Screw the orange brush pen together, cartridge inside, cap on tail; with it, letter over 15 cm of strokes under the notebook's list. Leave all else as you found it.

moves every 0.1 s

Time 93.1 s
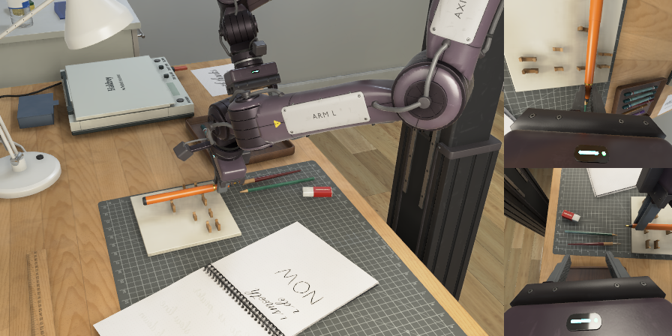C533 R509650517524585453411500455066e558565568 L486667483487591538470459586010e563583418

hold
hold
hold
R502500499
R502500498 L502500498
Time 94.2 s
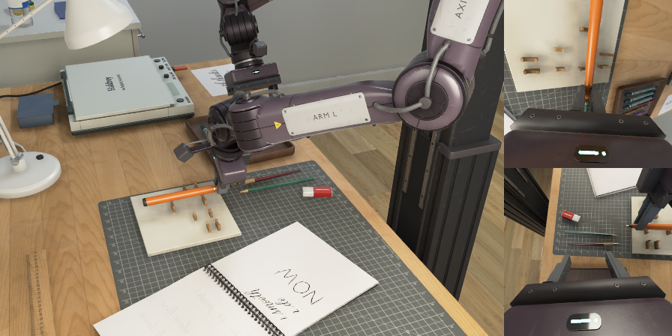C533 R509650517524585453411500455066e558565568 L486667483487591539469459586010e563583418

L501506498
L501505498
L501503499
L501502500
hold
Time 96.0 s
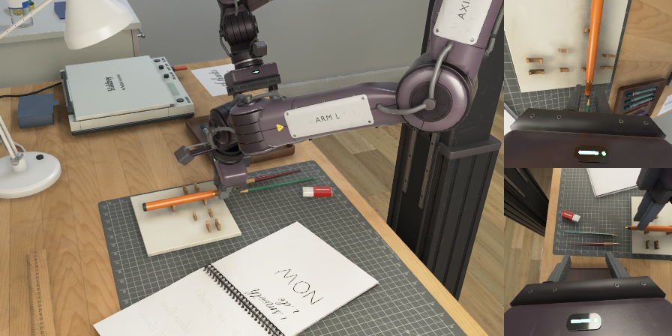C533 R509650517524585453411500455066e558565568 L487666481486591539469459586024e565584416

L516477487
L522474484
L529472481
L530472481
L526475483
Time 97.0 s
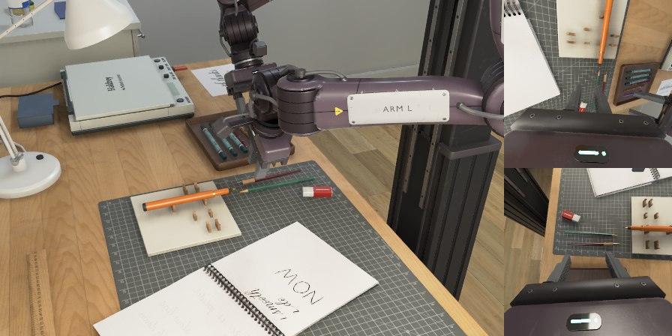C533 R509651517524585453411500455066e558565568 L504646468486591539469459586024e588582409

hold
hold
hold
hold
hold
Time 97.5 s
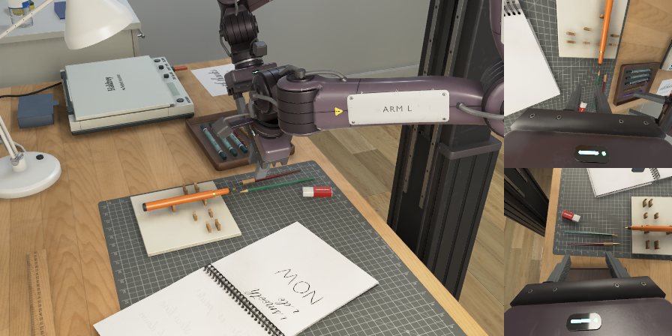C533 R509650517524585453411500455066e558565568 L504646468486591539469459586024e588582409

hold
hold
hold
hold
hold
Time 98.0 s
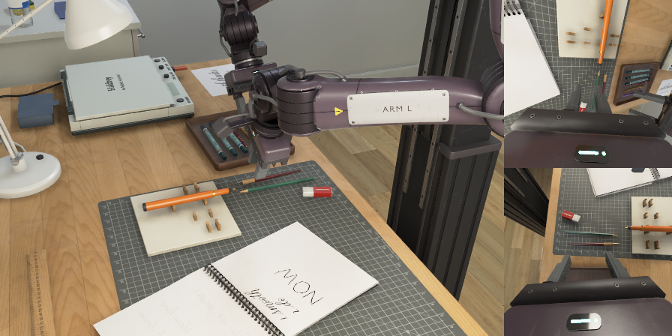C533 R509651517524585453411500455066e558565568 L504646468486591539469459586024e588582409

done
